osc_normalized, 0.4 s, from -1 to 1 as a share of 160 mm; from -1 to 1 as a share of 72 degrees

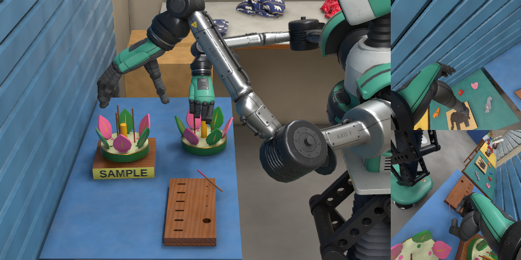R 422 -322 968, 3 -7 -100, -9 99 -8, 8, tips 18 31 107, 18 63 108, 6 44 74, -10 40 66, -21 39 59. L 556 246 1307, 1 0 -100, -100 0 -1, 96, tips 15 12 123, 21 -106 124, 4 -106 125, -13 -107 122, -28 -104 102. Base. Camera 396 1381 1831, 3 -88 -47, -100 -3 -1

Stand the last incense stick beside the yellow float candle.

[-0.104, 0.274, -0.133, -0.056, -0.026, 0.491, 0.85, 0.000, 0.000, 0.000, 0.000, 0.000, 0.000, 0.000, 0.000, 0.000, 0.000, 0.000, 0.000, 0.000, 0.000, 0.000, 0.000, 0.000, 0.000, 0.000, 0.000, 0.000, -1.00, 0.000, 0.000, 0.000, 0.000, 0.000, 0.000, 0.000, 0.000, 0.000, 0.000, 0.000, 0.000, 0.000, 0.000, 0.000, 0.000, 0.000, 0.000]
